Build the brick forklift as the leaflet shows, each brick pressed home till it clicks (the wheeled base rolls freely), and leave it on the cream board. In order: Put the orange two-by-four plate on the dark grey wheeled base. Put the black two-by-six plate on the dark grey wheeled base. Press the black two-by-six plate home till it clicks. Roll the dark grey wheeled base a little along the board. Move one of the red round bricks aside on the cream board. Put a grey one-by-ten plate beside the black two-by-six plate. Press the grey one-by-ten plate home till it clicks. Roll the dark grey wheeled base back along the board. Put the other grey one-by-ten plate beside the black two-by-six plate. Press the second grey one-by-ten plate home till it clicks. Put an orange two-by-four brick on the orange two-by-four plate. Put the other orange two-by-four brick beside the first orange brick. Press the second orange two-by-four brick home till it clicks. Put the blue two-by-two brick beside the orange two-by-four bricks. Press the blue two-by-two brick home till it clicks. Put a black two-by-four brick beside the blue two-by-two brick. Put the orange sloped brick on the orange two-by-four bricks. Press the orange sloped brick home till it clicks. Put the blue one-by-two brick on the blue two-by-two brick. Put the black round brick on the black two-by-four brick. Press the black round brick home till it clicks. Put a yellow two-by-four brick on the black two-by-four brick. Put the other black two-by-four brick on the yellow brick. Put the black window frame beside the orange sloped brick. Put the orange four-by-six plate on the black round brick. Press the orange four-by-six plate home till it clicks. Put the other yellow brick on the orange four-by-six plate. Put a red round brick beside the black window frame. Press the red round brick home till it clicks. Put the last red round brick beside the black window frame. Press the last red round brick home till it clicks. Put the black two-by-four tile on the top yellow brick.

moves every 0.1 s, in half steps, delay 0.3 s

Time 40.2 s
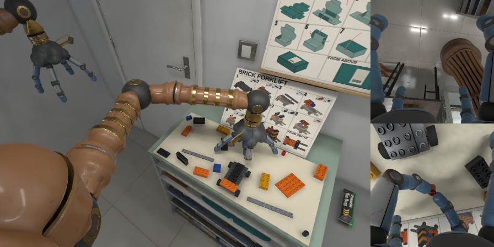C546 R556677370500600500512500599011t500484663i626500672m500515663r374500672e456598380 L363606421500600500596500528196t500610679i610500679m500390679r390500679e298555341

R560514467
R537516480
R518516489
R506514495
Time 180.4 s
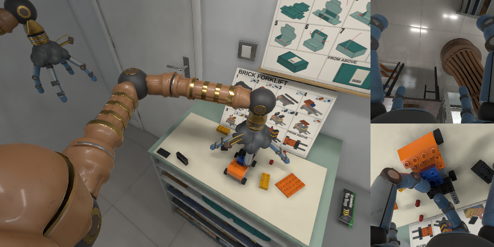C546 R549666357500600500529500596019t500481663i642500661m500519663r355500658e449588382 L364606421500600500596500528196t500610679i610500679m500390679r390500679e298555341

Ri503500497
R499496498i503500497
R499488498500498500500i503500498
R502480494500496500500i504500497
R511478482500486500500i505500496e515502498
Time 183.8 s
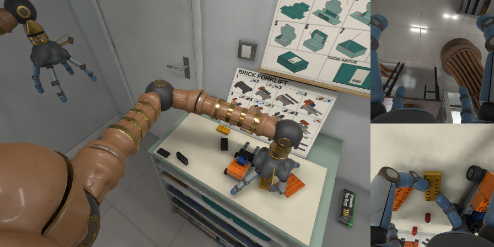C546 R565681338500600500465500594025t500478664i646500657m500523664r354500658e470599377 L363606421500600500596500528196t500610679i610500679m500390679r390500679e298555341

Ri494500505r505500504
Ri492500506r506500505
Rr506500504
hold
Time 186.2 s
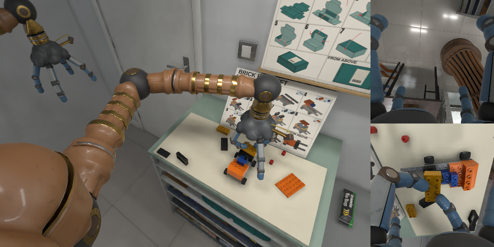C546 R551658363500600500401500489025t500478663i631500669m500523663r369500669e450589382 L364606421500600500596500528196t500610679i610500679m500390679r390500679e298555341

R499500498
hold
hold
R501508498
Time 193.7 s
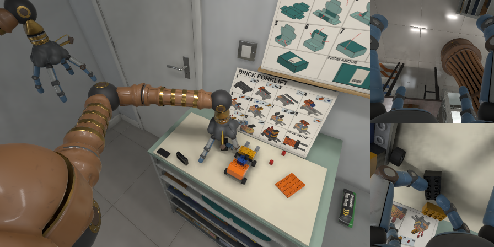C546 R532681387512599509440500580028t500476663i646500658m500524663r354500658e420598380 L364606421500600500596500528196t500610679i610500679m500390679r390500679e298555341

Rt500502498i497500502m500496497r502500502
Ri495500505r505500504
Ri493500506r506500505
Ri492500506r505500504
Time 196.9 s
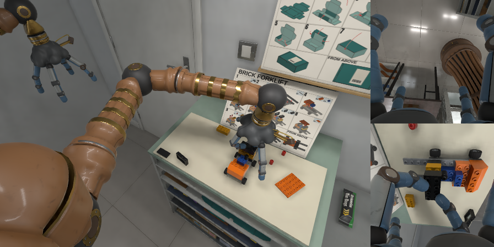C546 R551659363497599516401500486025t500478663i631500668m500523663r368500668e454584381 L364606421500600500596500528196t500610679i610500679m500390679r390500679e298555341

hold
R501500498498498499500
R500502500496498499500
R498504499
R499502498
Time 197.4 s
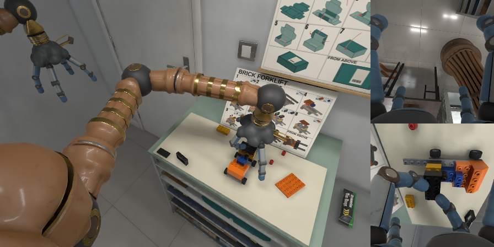C546 R552659363498599514401500486025t500478663i631500668m500523663r368500668e453585381 L364606421500600500596500528196t500610679i610500679m500390679r390500679e298555341

hold
hold
R499498498
hold
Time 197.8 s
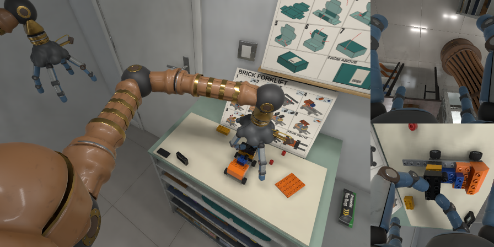C546 R552660364498599513401500486025t500478663i631500668m500523663r368500668e453586381 L364606421500600500596500528196t500610679i610500679m500390679r390500679e298555341

hold
R499500498
R499502498
R499502498
R499504498
R499506498
R497510497
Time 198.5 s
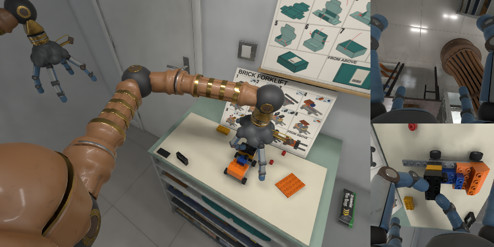C546 R552661364498599514401500486025t500478663i631500668m500523663r368500668e453586382 L364606421500600500596500528196t500610679i610500679m500390679r390500679e298555341

R497514497
R499518498
R499522498
R499524498
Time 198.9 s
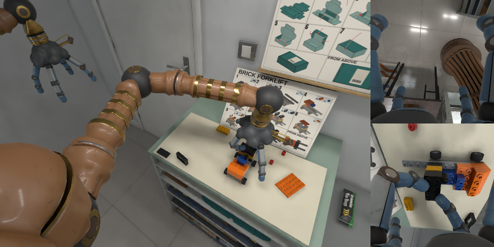C546 R551662364499599514401501486025t500478662i631500668m500523662r368500668e453587381 L363605420500600500596500528196t500610679i610500679m500390679r390500679e298555341

R499528498
R499528498
R499528498
R499528498499500502500
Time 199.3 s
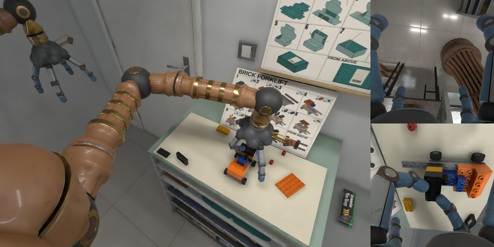C546 R551663364499599514401501485026t500478661i631500668m501524661r368500668e453588381 L363606420500600500596500528196t500610679i610500679m500390679r390500679e298555341

hold
hold
hold
hold
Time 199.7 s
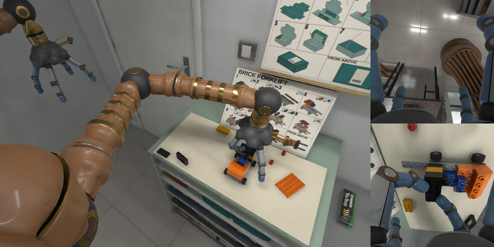C546 R551663364499599513401501485026t500478660i631500668m501524660r368500668e453588381 L363606420500600500596500528196t500610679i610500679m500390679r390500679e298555341

R499512496t500501501m500497501
R499498496t500499500m500499500
R499494498m500501500
R499490496t500499499
R498488493t500499500
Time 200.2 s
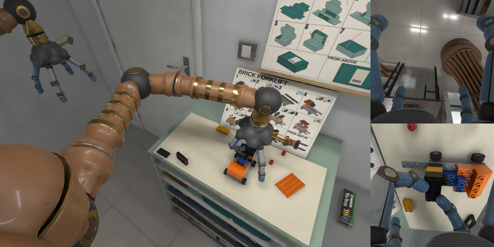C546 R551663364499599513401501485026t500478661i631500668m501524661r368500668e453587381 L364606421500600500596500528196t500610679i610500679m500390679r390500679e298555341

Rt500498500i502500499m500501500r498500499
R497496497t500497502i508500495m500502501r493500495
Rt500497502i510500493r490500492
Ri510500493m499502501r490500492
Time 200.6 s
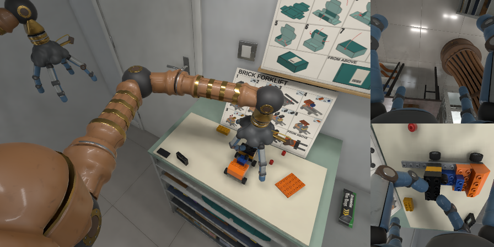C546 R552661363498599513401500485029t500476660i632500668m501525661r367500668e453586381 L364605421500600500596500528196t500610679i610500679m500390679r390500679e298555341

Rt500498501i507500494r493500494
R499496498m500501501
R495488496i502500498m500501501r498500498e494508500
R486480498500498500500e485502502
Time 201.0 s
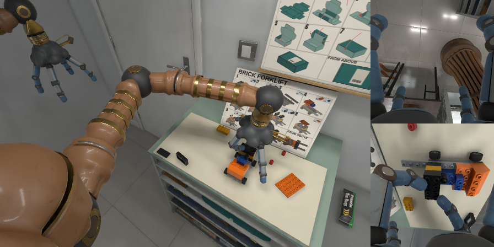C546 R551662364498599513401500485034t500473662i643500660m500527662r357500660e453586381 L364606421500600500596500528196t500610679i610500679m500390679r390500679e298555341

R463480499498490499500i501500499r499500499
R435482502496484499500t500503500m500497500
R407486504494478498500t500505500m500495500
R386492506494472498500m500495500
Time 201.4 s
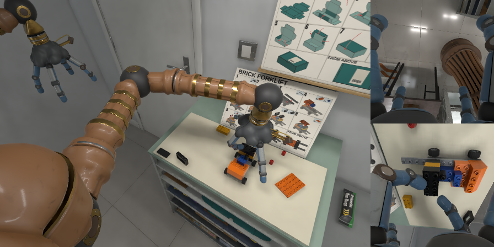C546 R546658364498599512402500480035t500472663i645500658m500527663r355500658e449586382 L364605421500600500596500528196t500610679i610500679m500390679r390500679e298555341

R375496507494468498500t500505500m500495500
R372498504492468500500t500501499i499500501m500497498r501500501e369520478
R372502504492468500500t500501500i501500500m500498500r499500500
R371506506492468498500t500501500i499500501m500498499r501500501
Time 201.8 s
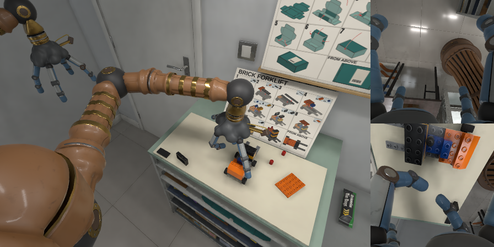C546 R521657366498600508409502460023t500479663i646500658m500521663r354500658e424586381 L363606421500600500596500528196t500610679i610500679m500390679r390500679e298555341

R376516505494468498500t500502499i494500505m500498499r506500505
R384526504494472498500t500501500i499500500m500499500r501500500
R410540503494478500500i502500498m500501501r498500498
R439546501496484501500t500500501r496500497
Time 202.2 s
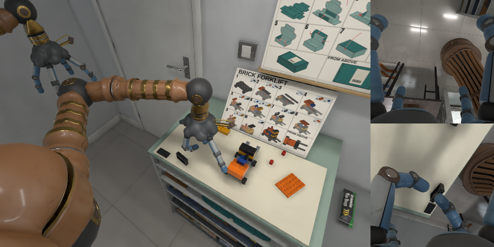C546 R493659367500600503421501439020t500480662i643500660m500519662r357500660e393590372 L363606421500600500596500528196t500610679i610500679m500390679r390500679e298555341

R467540499
R488526499e489526488
R496512499502498501500e497516495
hold
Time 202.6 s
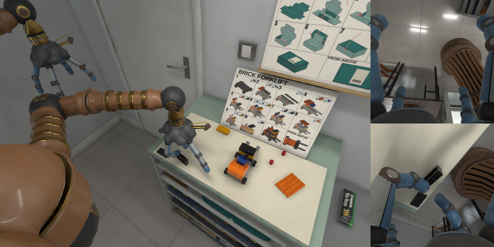C546 R481668368500600500427500432021t500480663i646500657m500520663r353500657e378596363 L363606421500600500596500528196t500610679i610500679m500390679r390500679e298555341

R499498498500500500500
hold
R501500498
R501510498
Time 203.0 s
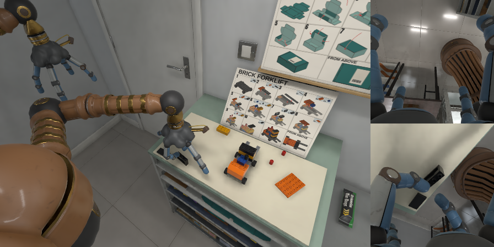C546 R481669368500600500428500431021t500480663i646500657m500520663r354500657e378598362 L364606421500600500596500528196t500610679i610500679m500390679r390500679e298555341

R501520498
R501526498500502500500
R499526498
R499522498
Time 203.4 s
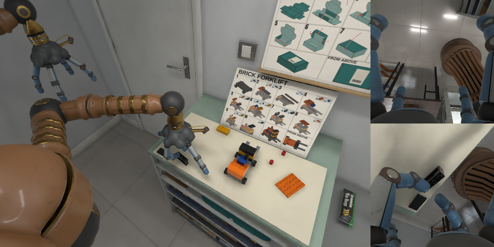C546 R481672368500600500428500431021t500480663i646500657m500520663r354500657e378599362 L364606421500600500596500528196t500610679i610500679m500390679r390500679e298555341

R499516498
R499510498
R499506498
hold
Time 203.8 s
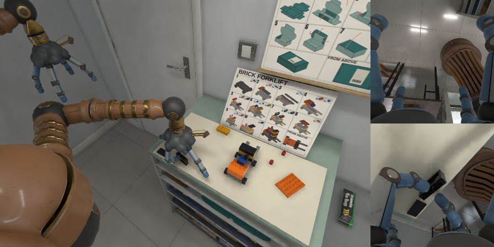C546 R481677368500600500427500432021t500480663i646500657m500520663r354500657e378602362 L364606421500600500596500528196t500610679i610500679m500390679r390500679e298555341

hold
Rt500503500m500498500
Rt500505500m500495500
Rt500505500
Rt500505500m500495500
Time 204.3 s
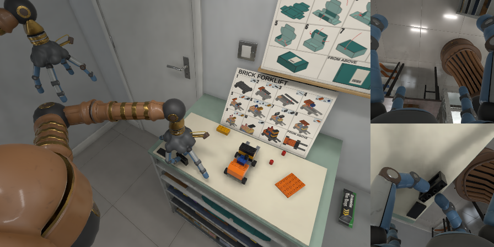C546 R481678368500600500427500432021t500480663i646500657m500520663r354500657e378603362 L364606421500600500596500528196t500610679i610500679m500390679r390500679e298555341

Rt500501500m500498500
Rt500501498i498500502m500497497r501500501
Rt500502497i495500504m500496496r505500504
Rt500503498i493500506m500495497r507500506
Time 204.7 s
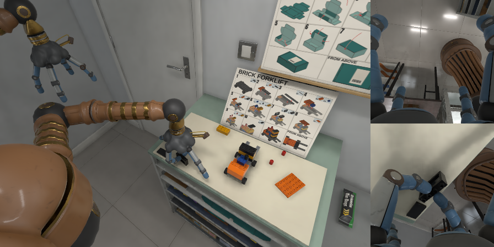C546 R481678368500600500427500432011t500485663i646500657m500516664r354500657e378603362 L364606421500600500596500528196t500610679i610500679m500390679r390500679e298555341

Ri492500506m500496498r507500506
Ri493500506r508500506
Ri492500505
Ri492500505
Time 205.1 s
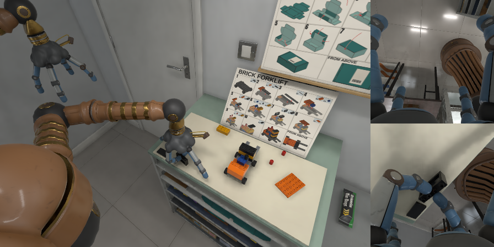C546 R481678368500600500427500432010t500485662i640500662m500515662r359500662e378603362 L364606421500600500596500528196t500610679i610500679m500390679r390500679e298555341

R499496498i492500505r505500503
R499492498
R499486498r505500503
R499478498i498500501r505500503
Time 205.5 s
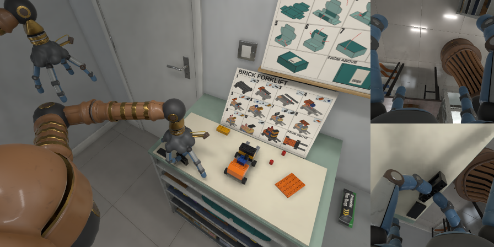C546 R481678368500600500427500432010t500485663i630500669m500515662r367500668e378603362 L364606421500600500596500528196t500610679i610500679m500390679r390500679e298555341

R501460498
R506442495
R525428493500506500500
R553424490500512500500
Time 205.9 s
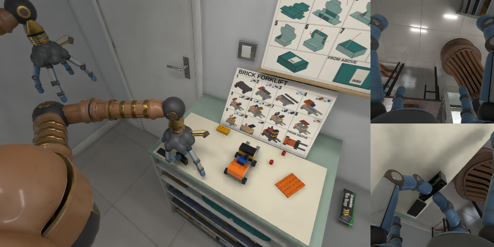C546 R482673368500600500427500432009t500486662i626500671m500515662r373500671e378600362 L364606421500600500596500528196t500610679i610500679m500390679r390500679e298555341

R581440488500516500500
R601460484499520502500e605482554
R611478483499522502500e616494551
R614492481500522500500e619502541
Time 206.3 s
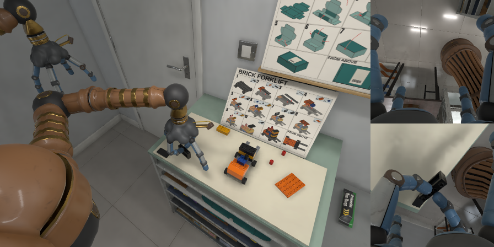C546 R490659367500600500423500436009t500486662i626500671m500515662r374500672e389591370 L363605421500600500596500528196t500610679i610500679m500390679r390500679e298555341

R609498482501520498500
R599498481501520498500
R582498484501518498500
R564500489501512498500
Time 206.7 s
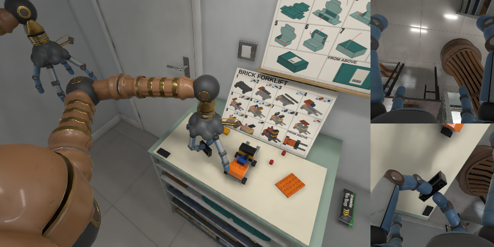C546 R515656363499600500414499450009t500486662i626500671m500515662r374500672e416589380 L364606421500600500596500528196t500610679i610500679m500390679r390500679e298555341

R538504492501508498500
R516508494
hold
hold
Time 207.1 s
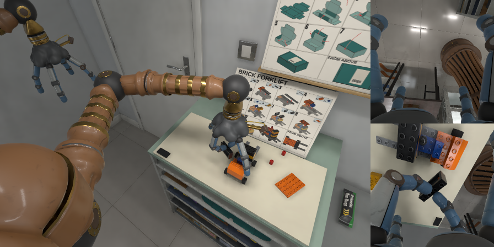C546 R532656361499600499408498461009t500486662i626500671m500515662r374500672e432589382 L364606421500600500596500528196t500610679i610500679m500390679r390500679e298555341

R499498498501500498500
hold
hold
hold
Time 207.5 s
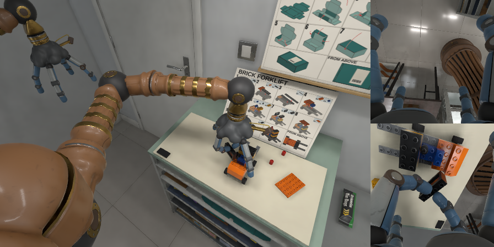C546 R533657361499600500408499461009t500486662i626500671m500515662r374500672e432590382 L363606421500600500596500528196t500610679i610500679m500390679r390500679e298555341

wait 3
R499502498501500502500
R499508498
R501512498501500502500
R499514498
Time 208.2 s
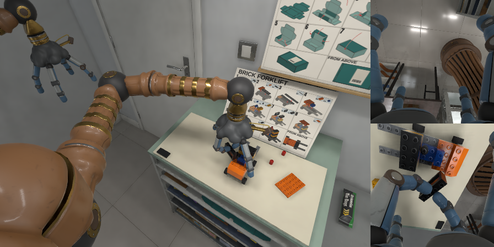C546 R533658361499600500408499461009t500486662i626500671m500515662r374500672e432590382 L363606421500600500596500528196t500610679i610500679m500390679r390500679e298555341

R499512498
R499508498
R500504494
R500500492
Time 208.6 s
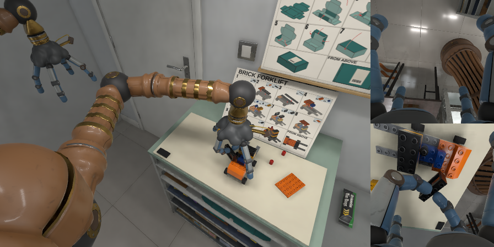C546 R533661361498600500408498461009t500486662i626500671m500515662r374500672e433591382 L364606421500600500596500528196t500610679i610500679m500390679r390500679e298555341

R503496490500498500500
R503496490500490500500
R499498489500476500500t500503498m500498499
R495498488500462500500
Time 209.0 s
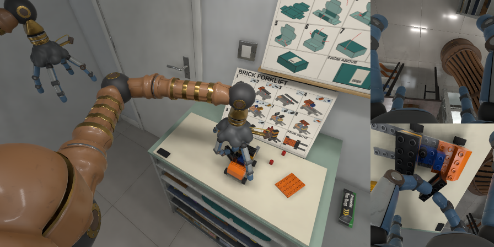C546 R533662360498600500409498459009t500486662i626500671m500515662r374500672e434591382 L364606421500600500596500528196t500610679i610500679m500390679r390500679e298555341

R493498488500454500500e494514498
R494498486500452500500e494518498
R499498483502458501500
R506498481502468501500
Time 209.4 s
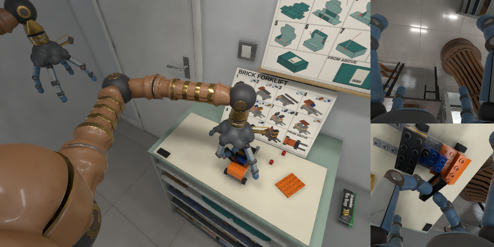C546 R533662358498600500422498438009t500486662i626500671m500515663r374500672e434593382 L364606421500600500596500528196t500610679i610500679m500390679r390500679e298555341

R517498476500484500500
R526498474
R528498475m500496498
R525498478
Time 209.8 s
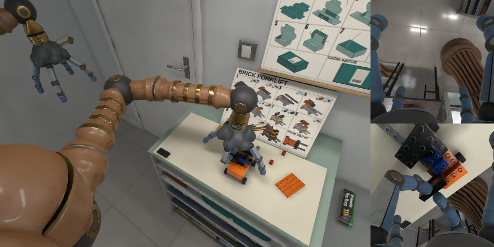C546 R535662354498600500439498421009t500487662i626500671m500515663r374500672e437594382 L363606421500600500596500528196t500610679i610500679m500390679r390500679e298555341

R515498484500500500500
R507496490
hold
R501498498
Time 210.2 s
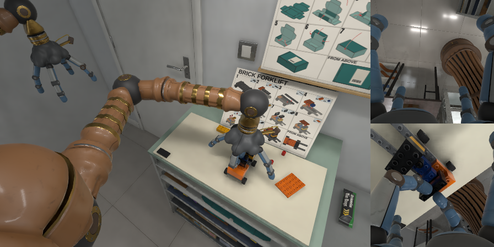C546 R540662350497600499439498421009t500487662i626500671m500515663r374500672e444594382 L364606421500600500596500528196t500610679i610500679m500390679r390500679e298555341

hold
hold
hold
hold
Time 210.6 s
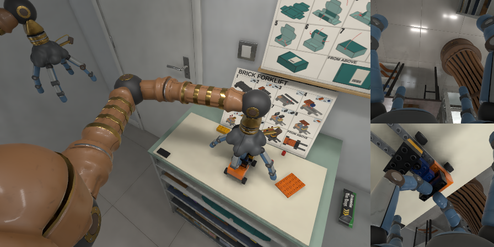C546 R541662350497600499439498421009t500486662i626500671m500515663r374500672e444594382 L363606421500600500596500528196t500610679i610500679m500390679r390500679e298555341

hold
R499498498493498502500
R500496500489498503500
R500496500491498502500
R501498498498500501500
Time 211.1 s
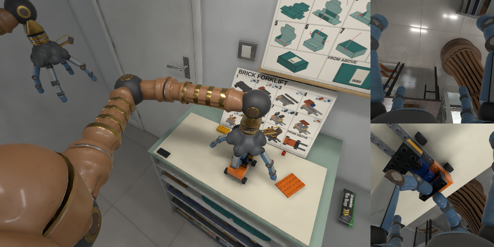C546 R541662349497600497440496420009t500487662i626500671m500515663r374500672e444594382 L364606421500600500596500528196t500610679i610500679m500390679r390500679e298555341

Rt500502499m500495496
hold
hold
hold
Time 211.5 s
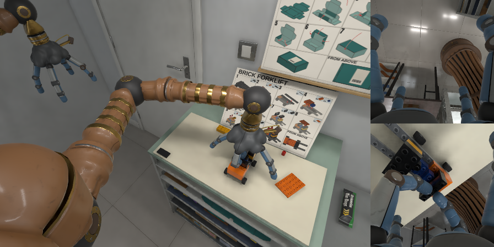C546 R541662350495600493440492420009t500486662i626500671m500515663r374500672e444595382 L364606421500600500596500528196t500610679i610500679m500390679r390500679e298555341

hold
R498498499
R498500499
R499502498
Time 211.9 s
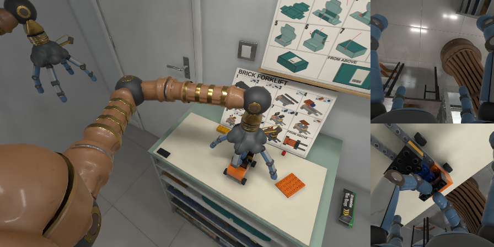C546 R541662350495600493440492420009t500486663i626500671m500515663r374500672e444595382 L364606421500600500596500528196t500610679i610500679m500390679r390500679e298555341

R499504498
hold
hold
Rm500496498
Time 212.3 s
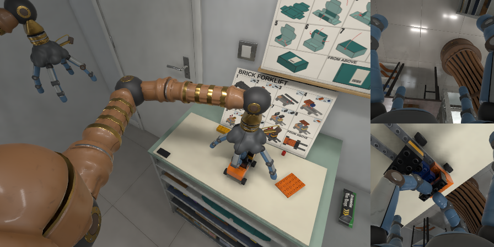C546 R541662350495600493440492420009t500486663i626500671m500515663r374500672e444595382 L363606421500600500596500528196t500610679i610500679m500390679r390500679e298555341

hold
R499500498t500504498i501500500m500495497r499500499
Rt500507494m500489492
R499502498t500512491i498500501m500483487r502500501
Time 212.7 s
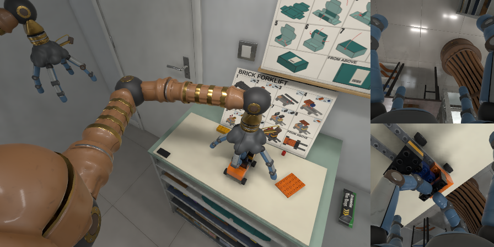C546 R541662350495600493440492420009t500486663i627500671m500515663r374500672e444595382 L364606421500600500596500528196t500610679i610500679m500390679r390500679e298555341

R499504498t500512490i494500503m500481485r506500503
Ri493500504r508500504
R499506498i493500504r507500504
Ri494500503r505500503
R499506498
R499508498
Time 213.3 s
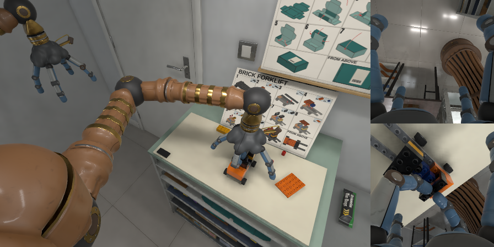C546 R541663350496600493440492420009t500486663i620500675m500515662r380500675e444595382 L363606421500600500596500528196t500610679i610500679m500390679r390500679e298555341

hold
R497510497
hold
R499508498
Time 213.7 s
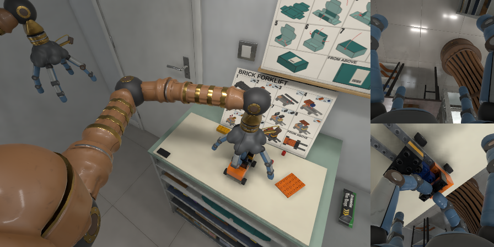C546 R541663350496600493440492420009t500486663i617500677m500515662r383500677e444596382 L363606421500600500596500528196t500610679i610500679m500390679r390500679e298555341

R499510498i499500500m500481486r501500500
hold
R497512497
R499514498
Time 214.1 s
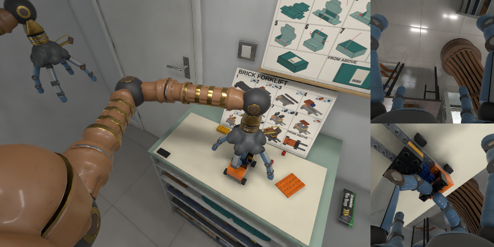C546 R541663350496600494440492420009t500487662i616500677m500515662r384500677e444596382 L363606421500600500596500528196t500610679i610500679m500390679r390500679e298555341

R499514498
R499516498
hold
hold
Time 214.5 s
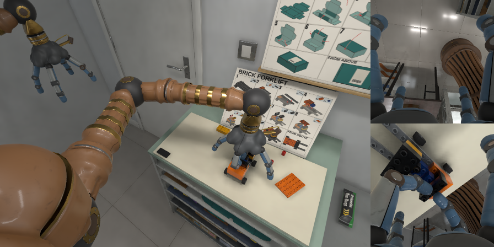C546 R541664350496600494440492420009t500487661i615500677m500516662r384500677e444596381 L363605421500600500596500528196t500610679i610500679m500390679r390500679e298555341

R497516497
hold
hold
hold
